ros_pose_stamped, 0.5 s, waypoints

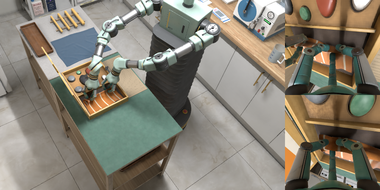R 701 -207 44, 39 13 -91, -67 72 -18, 23, tips 0 -20 146, 17 10 146, -17 9 146. L 572 -171 46, 36 -12 -93, -91 -28 -31, 19, tips 0 18 146, 15 -9 146, -15 -8 146. Base. Camera 1388 669 1604, -49 -33 -81, -65 76 9
right_pose: {position: {x: 0.7013, y: -0.2066, z: 0.0444}, orientation: {x: -0.371, y: 0.905, z: -0.012, w: 0.208}}
right_gripper: {position: 0.0230}
right_thumb: {thumb_x: 0.0000, thumb_y: -0.0200, thumb_z: 0.1460}
right_index: {index_x: 0.0167, index_y: 0.0099, index_z: 0.1463}
right_middle: {middle_x: -0.0166, middle_y: 0.0094, middle_z: 0.1462}
left_pose: {position: {x: 0.5716, y: -0.1714, z: 0.0460}, orientation: {x: -0.779, y: 0.597, z: -0.182, w: 0.061}}
left_gripper: {position: 0.0191}
left_thumb: {thumb_x: 0.0000, thumb_y: 0.0184, thumb_z: 0.1464}
left_index: {index_x: 0.0152, index_y: -0.0087, index_z: 0.1463}
left_middle: {middle_x: -0.0146, middle_y: -0.0082, middle_z: 0.1457}
base: {forward: 0.0000, left: 0.0000, turn_left: 0.000}

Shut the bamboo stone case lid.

right_pose: {position: {x: 0.7033, y: -0.2011, z: 0.0547}, orientation: {x: -0.376, y: 0.910, z: -0.089, w: 0.149}}
right_gripper: {position: 0.0359}
right_thumb: {thumb_x: 0.0000, thumb_y: -0.0258, thumb_z: 0.1465}
right_index: {index_x: 0.0228, index_y: 0.0127, index_z: 0.1466}
right_middle: {middle_x: -0.0229, middle_y: 0.0127, middle_z: 0.1466}
left_pose: {position: {x: 0.5731, y: -0.1669, z: 0.0555}, orientation: {x: -0.777, y: 0.597, z: -0.196, w: 0.026}}
left_gripper: {position: 0.0359}
left_thumb: {thumb_x: 0.0000, thumb_y: 0.0258, thumb_z: 0.1464}
left_index: {index_x: 0.0229, index_y: -0.0129, index_z: 0.1462}
left_middle: {middle_x: -0.0228, middle_y: -0.0134, middle_z: 0.1461}
base: {forward: 0.0001, left: 0.0003, turn_left: 0.000}
